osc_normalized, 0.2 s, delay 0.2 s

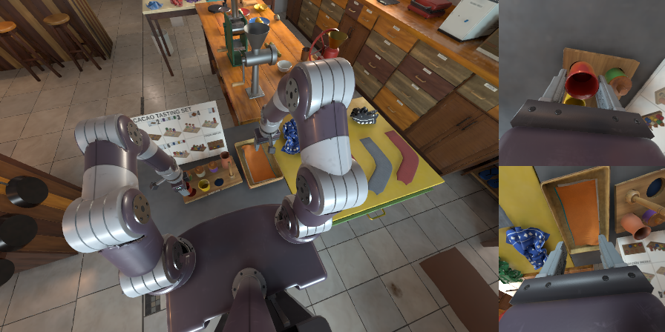R 415 -215 232, 16 0 -99, 0 100 0, 60. L 386 189 90, 0 1 -100, 100 8 0, 55. Base. Camera 5 -20 845, 47 -14 -87, -30 -96 0

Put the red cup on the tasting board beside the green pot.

[0.000, 0.000, 0.000, 0.000, 0.000, 0.000, -0.28, -0.004, -0.009, -0.022, 0.000, 0.000, 0.000, -0.06, 0.000, 0.000, 0.000]
